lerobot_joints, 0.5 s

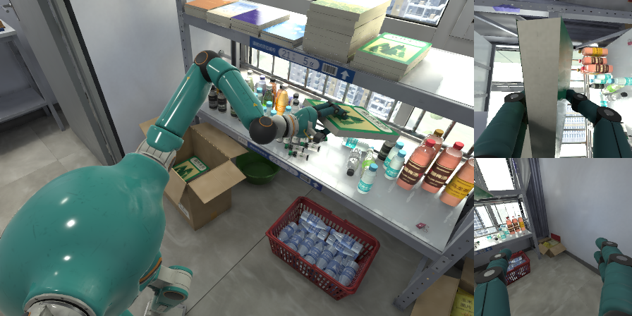R joints -15 18 54 138 121 -48 32, 331 -386 794, 91 41 -7, 40 -91 -9, 126, tips 0 -75 146, 12 74 147, -12 74 147. L joints 15 131 34 124 36 -83 103, 601 370 1066, 86 50 -6, -5 -3 -100, 14, tips 0 27 145, 12 -5 146, -12 -5 146. Torso joints 255. Base. Camera 430 -320 1511, -12 72 -68, 99 17 0
{"right_j1.pos": -14.6, "right_j2.pos": 17.5, "right_j3.pos": 53.8, "right_j4.pos": 138.0, "right_j5.pos": 120.5, "right_j6.pos": -48.4, "right_j7.pos": 31.6, "right_grip.pos": 100, "right_thumb_x.pos": 0.0, "right_thumb_y.pos": -74.9, "right_thumb_z.pos": 145.6, "right_index_x.pos": 11.5, "right_index_y.pos": 73.7, "right_index_z.pos": 146.7, "right_middle_x.pos": -11.5, "right_middle_y.pos": 73.7, "right_middle_z.pos": 146.7, "left_j1.pos": 15.1, "left_j2.pos": 131.2, "left_j3.pos": 34.2, "left_j4.pos": 124.3, "left_j5.pos": 36.2, "left_j6.pos": -82.9, "left_j7.pos": 103.2, "left_grip.pos": 11, "left_thumb_x.pos": 0.0, "left_thumb_y.pos": 26.5, "left_thumb_z.pos": 145.2, "left_index_x.pos": 11.5, "left_index_y.pos": -5.3, "left_index_z.pos": 145.9, "left_middle_x.pos": -11.5, "left_middle_y.pos": -4.6, "left_middle_z.pos": 145.9, "t1.pos": 254.6, "forward.pos": 0.0, "left.pos": 0.0, "turn_left.pos": 0.0}

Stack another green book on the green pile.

{"right_j1.pos": -14.6, "right_j2.pos": 17.4, "right_j3.pos": 53.8, "right_j4.pos": 137.9, "right_j5.pos": 120.6, "right_j6.pos": -48.6, "right_j7.pos": 31.4, "right_grip.pos": 100, "right_thumb_x.pos": 0.0, "right_thumb_y.pos": -74.9, "right_thumb_z.pos": 145.6, "right_index_x.pos": 11.5, "right_index_y.pos": 73.7, "right_index_z.pos": 146.7, "right_middle_x.pos": -11.5, "right_middle_y.pos": 73.7, "right_middle_z.pos": 146.7, "left_j1.pos": 10.3, "left_j2.pos": 140.7, "left_j3.pos": 41.8, "left_j4.pos": 106.2, "left_j5.pos": 36.0, "left_j6.pos": -94.1, "left_j7.pos": 96.5, "left_grip.pos": 0, "left_thumb_x.pos": 0.0, "left_thumb_y.pos": -1.1, "left_thumb_z.pos": 134.8, "left_index_x.pos": 11.5, "left_index_y.pos": 15.7, "left_index_z.pos": 133.8, "left_middle_x.pos": -11.5, "left_middle_y.pos": 18.2, "left_middle_z.pos": 132.0, "t1.pos": 255.1, "forward.pos": 0.0, "left.pos": 0.0, "turn_left.pos": 0.0}
